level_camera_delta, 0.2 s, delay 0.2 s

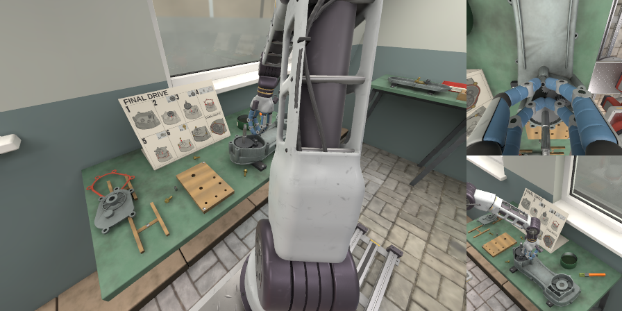R 105 366 606, -10 99 -8, 65 1 -76, 4, tips 19 -12 146, 18 9 147, -18 6 146, -18 -4 146. Base. Head -39 40. Camera 490, 0 64 77, 100 0 0

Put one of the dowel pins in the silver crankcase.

R500504499500500500496t500513493i500480489m500483492r500517491 B500500500
